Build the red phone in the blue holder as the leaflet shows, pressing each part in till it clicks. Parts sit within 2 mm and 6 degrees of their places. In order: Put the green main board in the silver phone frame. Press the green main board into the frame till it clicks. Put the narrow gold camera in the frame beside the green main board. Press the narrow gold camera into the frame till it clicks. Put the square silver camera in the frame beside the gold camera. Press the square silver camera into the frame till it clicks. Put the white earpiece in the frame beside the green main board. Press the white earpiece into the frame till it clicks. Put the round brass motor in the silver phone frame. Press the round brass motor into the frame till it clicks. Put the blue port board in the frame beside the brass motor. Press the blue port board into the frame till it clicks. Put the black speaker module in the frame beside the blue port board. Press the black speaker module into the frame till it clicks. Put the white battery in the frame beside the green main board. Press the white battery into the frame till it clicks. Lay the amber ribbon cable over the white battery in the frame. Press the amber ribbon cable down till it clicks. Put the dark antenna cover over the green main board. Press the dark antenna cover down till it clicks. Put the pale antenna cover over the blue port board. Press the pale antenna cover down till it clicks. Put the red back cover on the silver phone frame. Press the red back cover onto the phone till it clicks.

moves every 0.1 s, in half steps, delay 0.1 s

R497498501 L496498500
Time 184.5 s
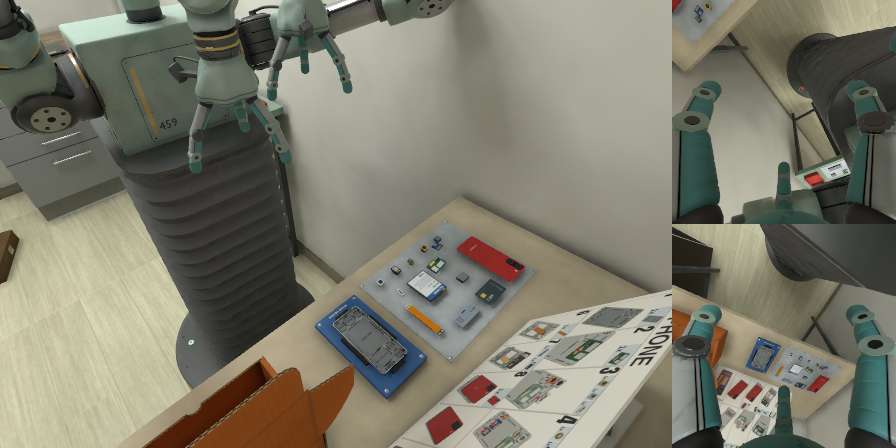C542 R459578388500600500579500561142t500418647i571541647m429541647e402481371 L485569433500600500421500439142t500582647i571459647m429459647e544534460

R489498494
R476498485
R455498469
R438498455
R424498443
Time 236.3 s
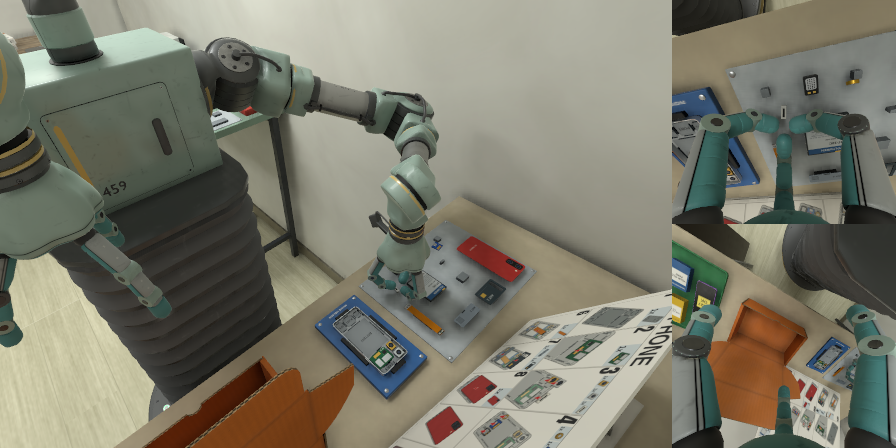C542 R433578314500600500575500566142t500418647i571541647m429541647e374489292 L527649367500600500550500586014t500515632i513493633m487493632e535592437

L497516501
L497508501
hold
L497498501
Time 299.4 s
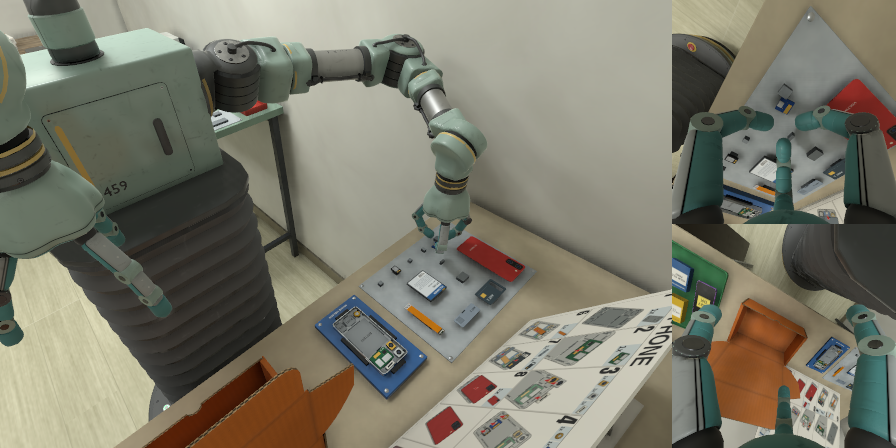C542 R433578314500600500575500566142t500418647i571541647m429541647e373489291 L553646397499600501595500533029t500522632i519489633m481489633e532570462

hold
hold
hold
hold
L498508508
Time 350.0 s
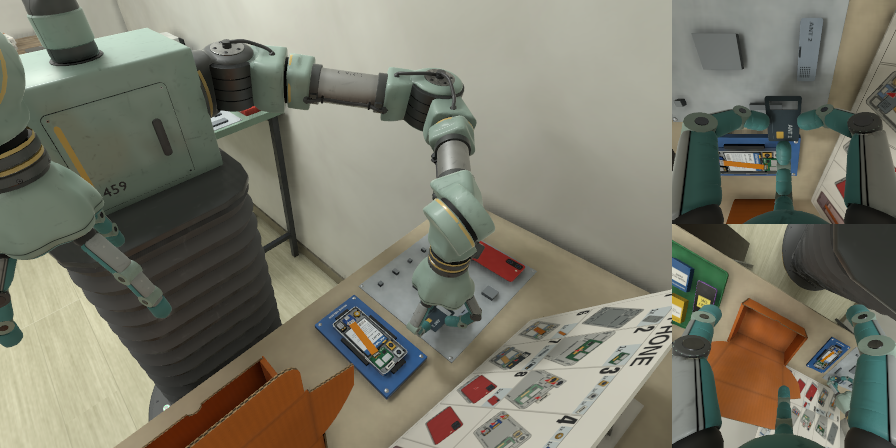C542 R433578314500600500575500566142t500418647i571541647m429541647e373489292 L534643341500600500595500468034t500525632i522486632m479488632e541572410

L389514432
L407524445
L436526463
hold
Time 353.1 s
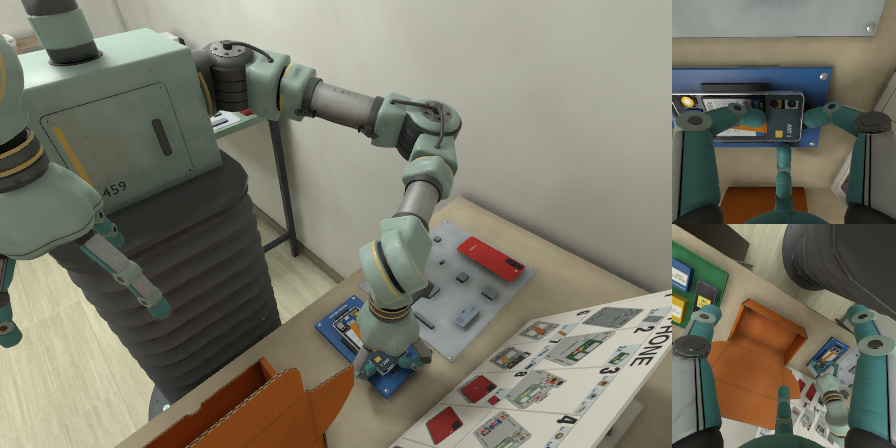C542 R433578314500600500575500566142t500418647i571541647m429541647e373489292 L516649330499600500595501468046t500532632i527485633m474485633e537578396

L497474501501500498500t500506509i511493514m488493514
L497462501503500495500t500511514i511493513
L499458502504500493500t500509510i509495508
L507464508507500492500i504498503m498499502
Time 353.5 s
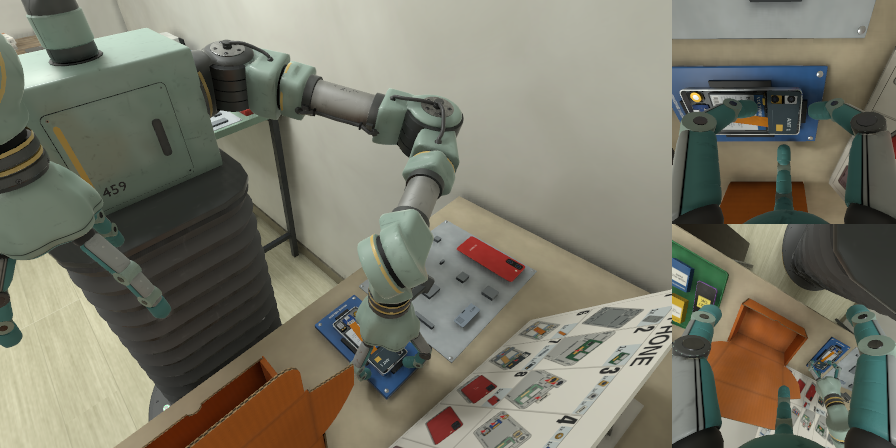C542 R433578314500600500575500566142t500418647i571541647m429541647e373489292 L516645330501600502595499468071t500542645i538477646m462478646e537575395

L517468519507500492500i501500501
L529480530509500491500
L538490539508500490500t500502500i499501499
L541498541508500490500
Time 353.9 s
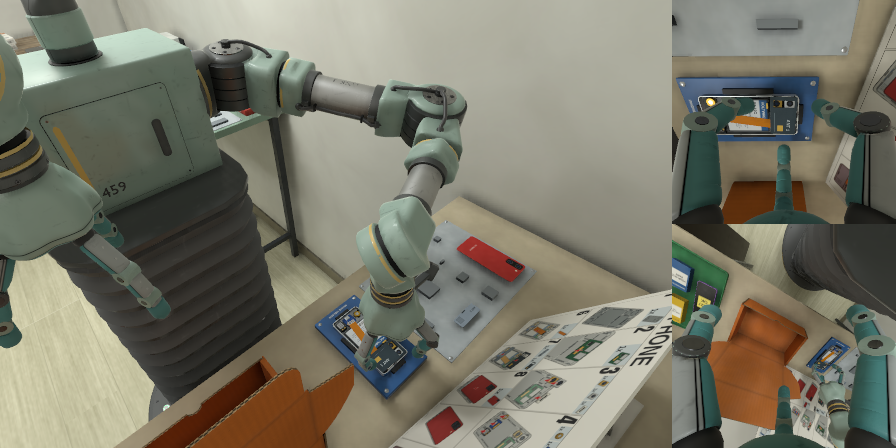C542 R433578314500600500575500566142t500418647i571541647m429541647e373489292 L520641334506600506594496467073t500544646i539477647m461477647e538571396

L538498539508500490500
L525498525
hold
hold
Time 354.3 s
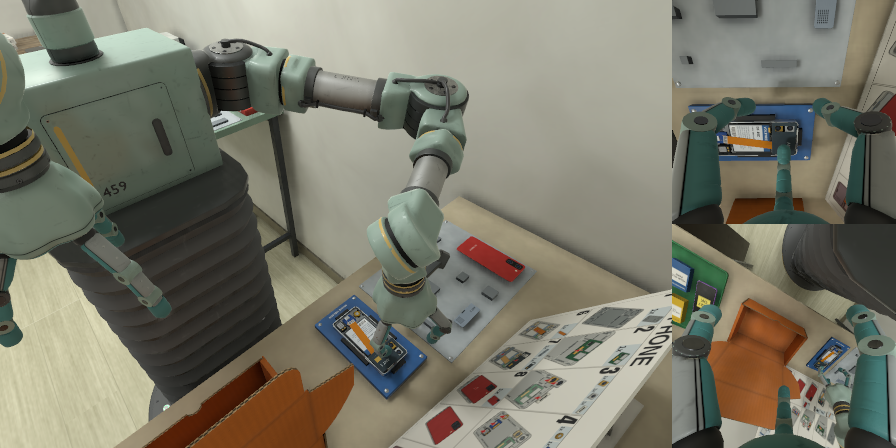C542 R433578314500600500575500566142t500418647i571541647m429541647e373489292 L525641338510599509594493467074t500545646i539478646m461477647e539569399

L499498502
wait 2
L482500490501500498500
L470504479
L465506476
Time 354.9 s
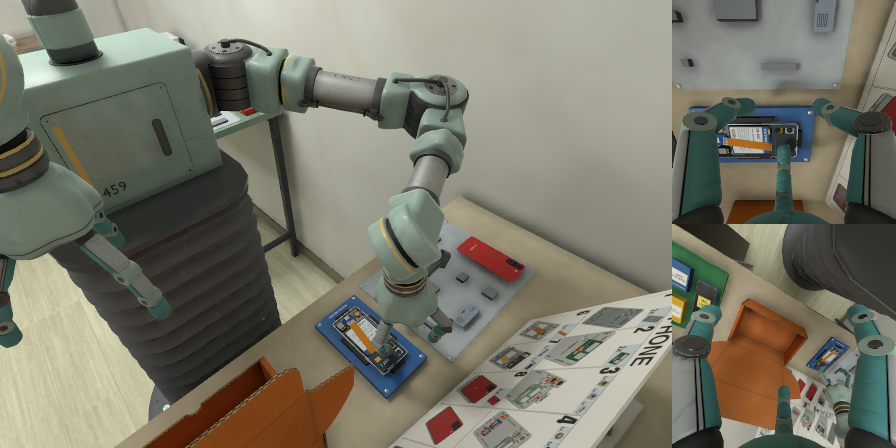C542 R433578314500600500575500566142t500418647i571541647m429541647e373489292 L525641338511599509594493467074t500545646i539478646m461477647e539569397

L474508481501500498500
L484508491
L493510496501500498500
L497506501
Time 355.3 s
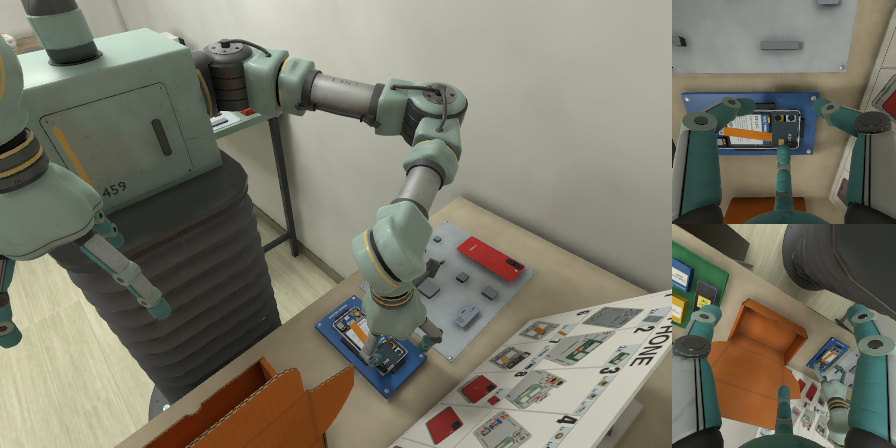C542 R433578314500600500575500566142t500418647i571541647m429541647e373489292 L521643335511599510594492467074t500545646i539478646m461477647e538571394

hold
hold
hold
L502502501
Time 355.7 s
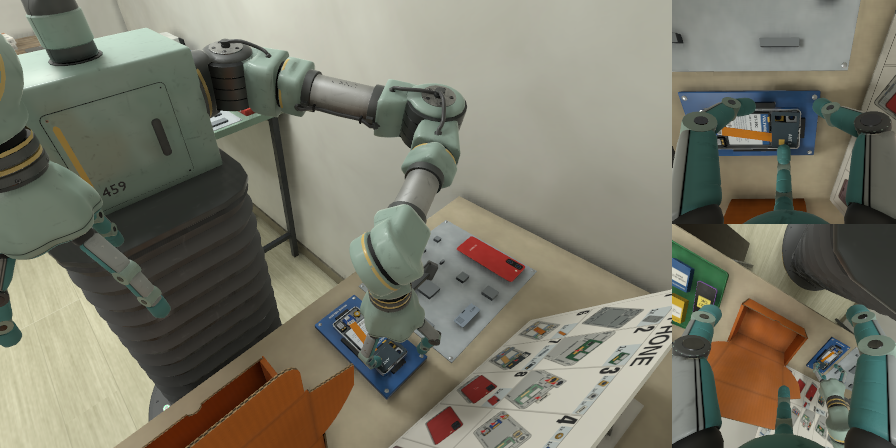C542 R433578314500600500575500566142t500418647i571541647m429541647e373489292 L520644335512599510594492467073t500545646i539478646m462478646e538571394

L502500501
L502492501m498500500
L501484503
L509482509
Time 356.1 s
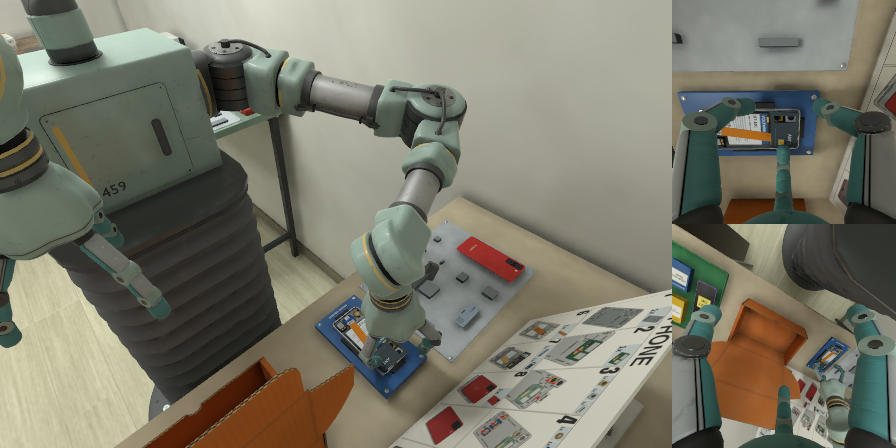C542 R433578314500600500575500566142t500418647i571541647m429541647e373489292 L521643335512599510594492467074t500545646i539478646m461477646e538571394

L515486518m500500501
L523490524
L526490528m501500500
L521492520
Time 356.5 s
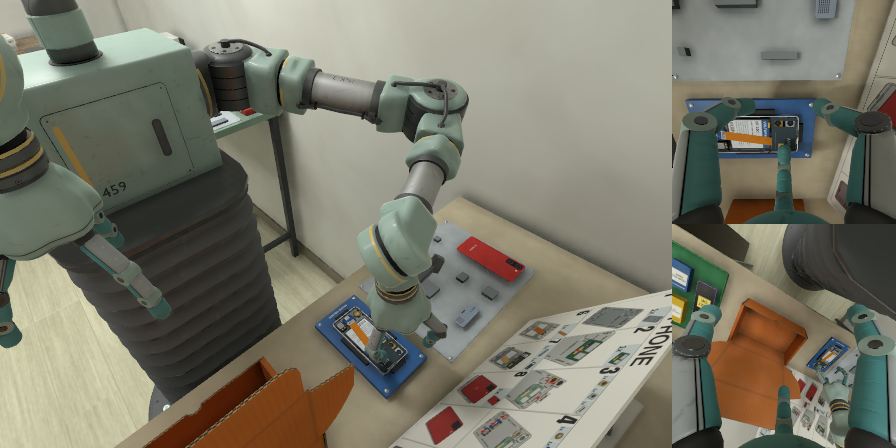C542 R433578314500600500575500566142t500418647i571541647m429541647e373489292 L524642337512599510594492467074t500545646i539478646m460478647e539569396

hold
hold
hold
hold
L486498492
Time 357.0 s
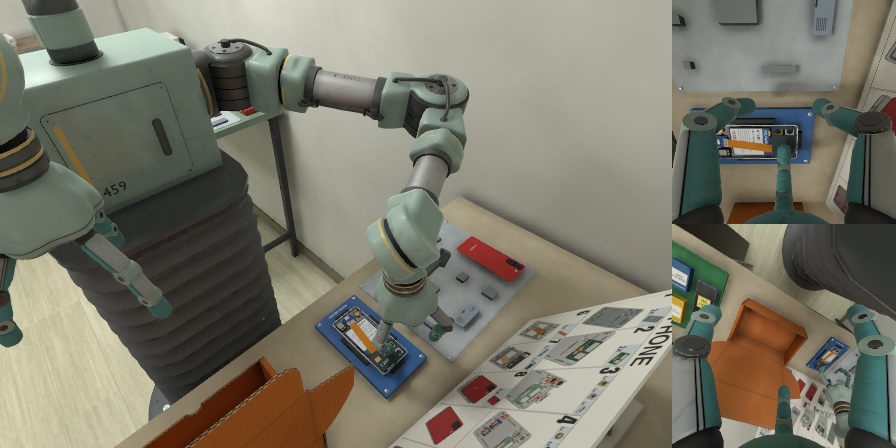C542 R433578314500600500575500566142t500418647i571541647m429541647e373489292 L526641339512599510594492467073t500545646i539478646m461478647e539569399

L476502485
L469504478
L469506478
L477506483
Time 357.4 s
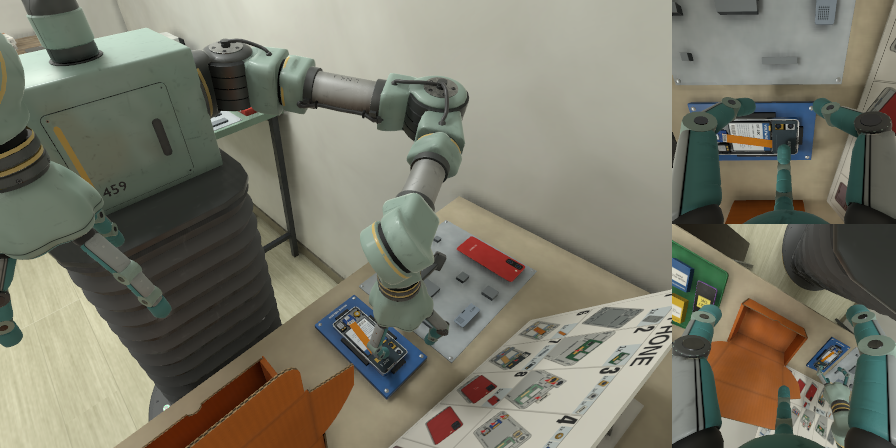C542 R433578314500600500575500566142t500418647i571541647m429541647e373489292 L523642337512599510594492467073t500545646i539478646m461478647e538570395

L486506492
L494508499
L497508501
hold
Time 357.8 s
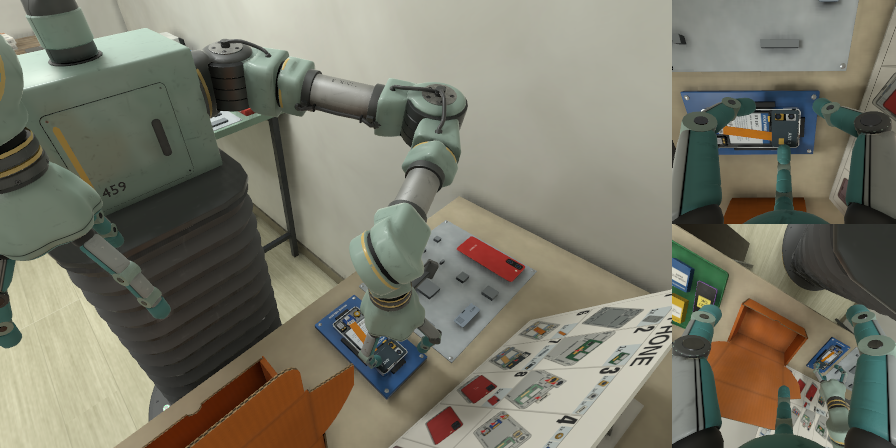C542 R433578314500600500575500566142t500418647i571541647m429541647e373489292 L520643335512599510594492467073t500545646i539478646m461478647e538571393

hold
hold
hold
L500500500m498499500
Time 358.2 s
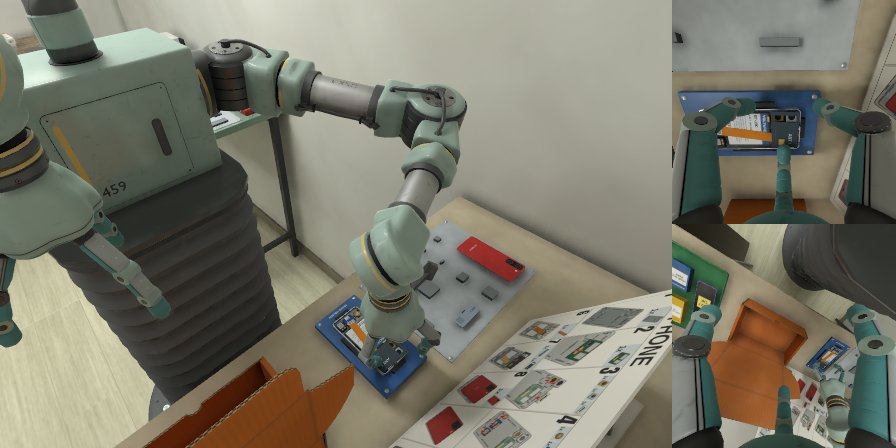C542 R433578314500600500575500566142t500418647i571541647m429541647e373489292 L520644335512599510594492467073t500545646i539478646m462478646e538571393

L502498501m498499501
L502492501
L501484503m497499501
L507482508
